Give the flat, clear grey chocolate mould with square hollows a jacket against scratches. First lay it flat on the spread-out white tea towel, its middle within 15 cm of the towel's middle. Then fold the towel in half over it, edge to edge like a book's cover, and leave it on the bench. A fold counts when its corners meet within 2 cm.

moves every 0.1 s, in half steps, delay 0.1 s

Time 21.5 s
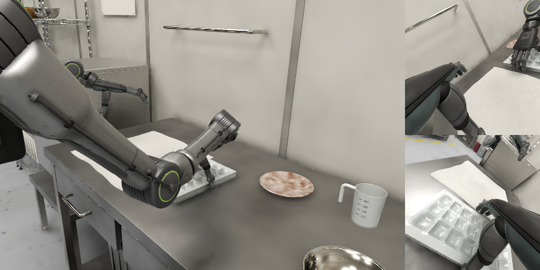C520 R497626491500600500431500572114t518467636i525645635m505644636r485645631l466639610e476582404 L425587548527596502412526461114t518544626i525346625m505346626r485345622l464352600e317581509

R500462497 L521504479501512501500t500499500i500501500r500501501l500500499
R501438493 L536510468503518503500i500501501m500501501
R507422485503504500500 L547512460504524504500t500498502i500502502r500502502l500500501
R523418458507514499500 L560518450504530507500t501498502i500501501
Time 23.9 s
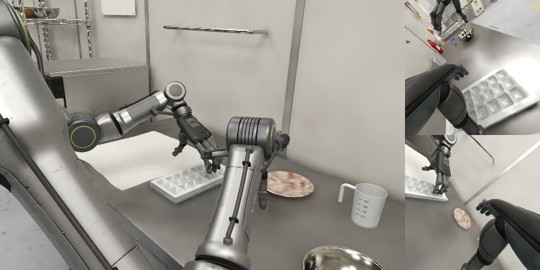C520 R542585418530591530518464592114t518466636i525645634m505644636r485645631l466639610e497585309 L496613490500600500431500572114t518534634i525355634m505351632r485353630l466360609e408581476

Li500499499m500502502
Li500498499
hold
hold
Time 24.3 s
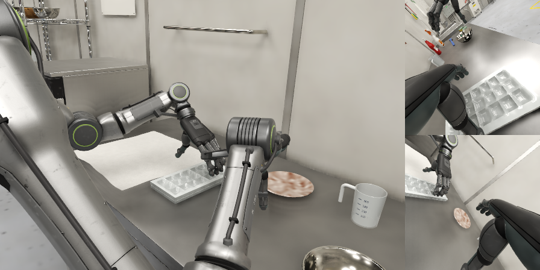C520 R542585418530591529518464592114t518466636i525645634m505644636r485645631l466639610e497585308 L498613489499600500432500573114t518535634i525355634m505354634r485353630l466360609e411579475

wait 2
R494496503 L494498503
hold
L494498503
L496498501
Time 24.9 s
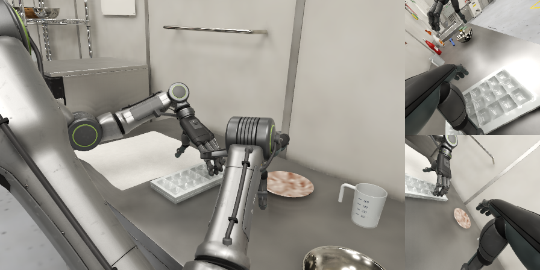C520 R542585418530591529518464592114t518466636i525645634m505644636r485645631l466639610e496585309 L497613489500600500432500573114t518535634i525355634m505354634r485353630l466360609e410579475

hold
hold
L497510500
L499522501
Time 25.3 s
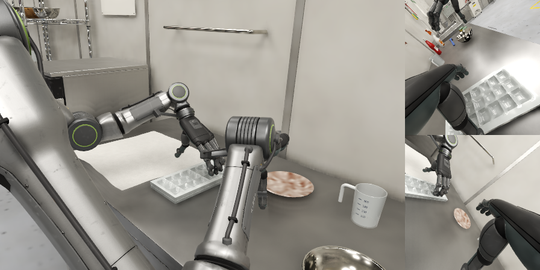C520 R542585418530591529518464592114t518466636i525645634m505644636r485645631l466639610e496585309 L497614489500600500432500573114t518535634i525355634m505354634r485353630l466360609e410579475

R496498501 L499536501
L499540501
L499542501
L499540501
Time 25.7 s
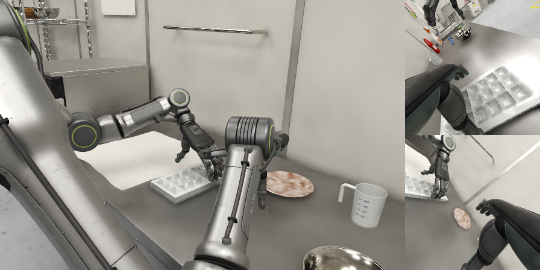C520 R542585418530591529518464592114t518466636i525645634m505644636r485645631l466639610e496585309 L497620490499600500432500573114t518535634i525355634m505354634r485353630l466360609e410580475

L499534501
L497528500
hold
L497506500
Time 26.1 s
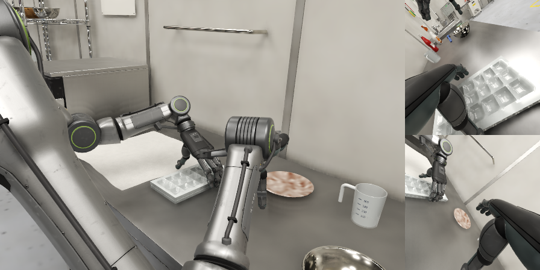C520 R542585418530591529518464592114t518466636i525645634m505644636r485645631l466639610e496585309 L498626490499600500432500573114t518535634i525355634m505354634r485353630l466360609e409581475

hold
Lt500498501i500501501m500502501r500502502l501503503
Lt500494503i500505504m500505504r500505504l501506505
Lt500490505i500508507m500508507r500509507l500509507
Lt500489506i500510508m500510508r500510508l500509507
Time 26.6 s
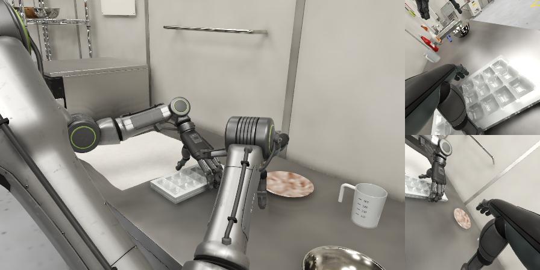C520 R542585418530591529518464592114t518466636i525645634m505644636r485645631l466639610e496585309 L498626490500600500432500573114t518533635i525356635m505356636r485355632l467363612e409581474

Li500511508m500511508r500511507l500507505
Lt500495503i500511507m500511507r500511506l500505504
Lt500505498i500507503m500506503r500506503l500504503
Lt500510494i500503500m500505502r500504503
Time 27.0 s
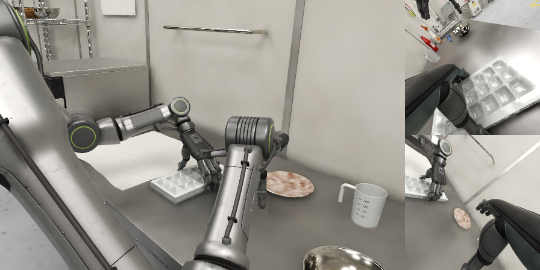C520 R542585418530591529518464592114t518466636i525645634m505644636r485645631l466639610e496585309 L498626490500600500432500573114t518523641i525367644m505369646r485369641l467373620e409581474

Lt500488503i500511504m500504500r500506502l500504502
Lt501471508i500518506m500507501l500503502
Lt502459509i499525506m500510501
Lt501464507i499527506m500511501r500506502
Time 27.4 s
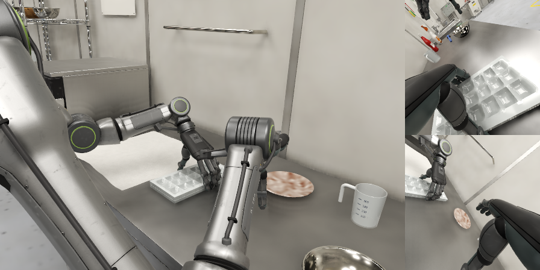C520 R542585418530591529518464592114t518466636i525645634m505644636r485645631l466639610e496585309 L498626490500600500432500573114t518523641i525371646m505373647r485373644l467378623e409581475

Li499528506m500512501
Li499529506m500513501r500508502
Lt500467505r500509502
hold
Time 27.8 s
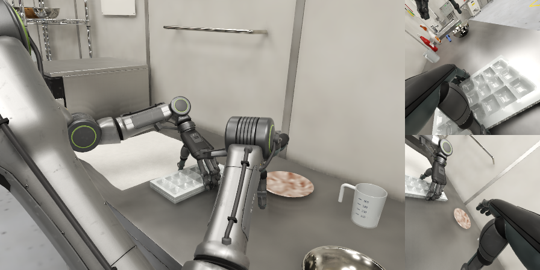C520 R542585418530591529518464592114t518466636i525645634m505644636r485645631l466639610e496585309 L498626490499600500432499574114t519520643i525371646m505373647r485373644l467379623e410580475

hold
L497494497t499468504i499528506
L497484497t499469504
L496468499t498471504i499527506
R497496500 L494450503t495473503i500527506
L480440517t493474503i500526506m501513501
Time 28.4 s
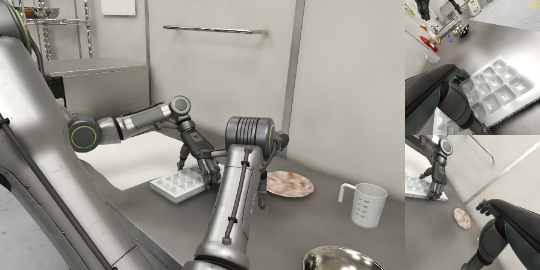C520 R542585418530591529518464592114t518466636i525645634m505644636r485645631l466639610e496585309 L498624490499600500432499573114t522519644i525370645m504372647r485373644l467379623e410581474

L461438532t493476503r501509502
L437456556t492477503i500528507r501509502
L417476573t492478503m501513502
L403494587t492479503i500526507
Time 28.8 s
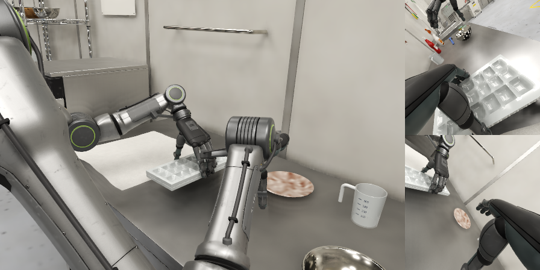C520 R542585418530591529518464592114t518466636i525645634m505644636r485645631l466639610e496585309 L493615494500600500432500573114t520519644i525369645m505371647r485372643l467379623e407581478

L397500592t493481502i500524506
L396500594t493483502i500523506m500512502r501509502
L397500595t494486501i499522506
L397500592i499523506m500511501
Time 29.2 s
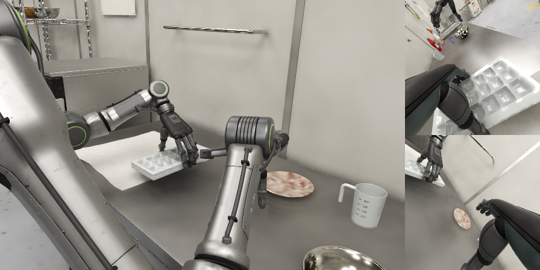C520 R542585418530591529518464592114t518466636i525645634m505644636r485645631l466639610e496585309 L476615509500600500432500573114t518520644i526370645m505371647r486372643l467379623e394584489

L397502592500498500500t495484502i499525506m500511501
L397502592t496478503i499527506m501513501r500509502
L396502594t496474504i499529506m501514501r500510502
L397500595t496473504i499530506
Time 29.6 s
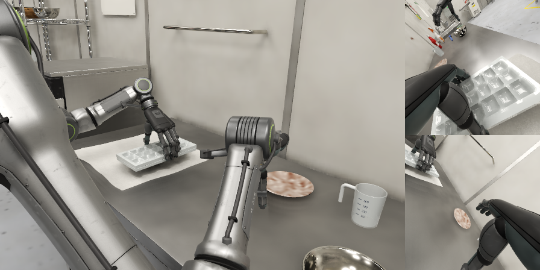C520 R542585418530591529518464592114t518466636i525645634m505644636r485645631l466639610e497585309 L459616525500600500431501573114t517520643i526371646m505372647r486372643l467379623e379584500

L396500594m500514502
L397500592
L397500592
L401500588501498501500
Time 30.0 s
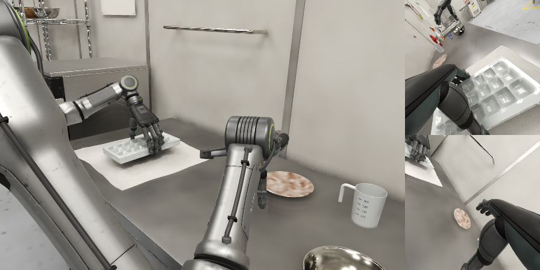C520 R542585418530591529518464592114t518466636i525645634m505644636r485645631l466639610e496585309 L442617541501600500431501573114t517520643i526371646m505373647r486373643l467379623e365581511

L407502582t497474504
L421508568
L439518554
L461528532
